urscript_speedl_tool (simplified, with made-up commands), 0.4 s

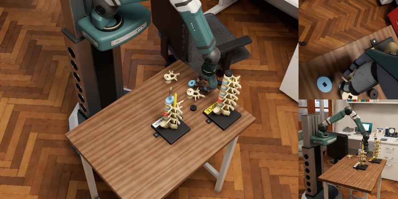R 239 1388 1191, -54 80 27, 72 60 -35, 8, tips 15 30 124, 16 64 125, 6 43 73. Base. Camera 2183, 0 78 63, 100 0 0

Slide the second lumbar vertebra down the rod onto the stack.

speedl(in_tool([-0.010, -0.049, -0.054, -0.51, 0.56, 0.62]), a=5)
rq_move(232)
set_thumb([0.000, 0.000, 0.000])
set_index([0.000, 0.000, 0.000])
set_middle([0.000, 0.000, 0.000])
set_base([0.000, 0.000, 0.000])
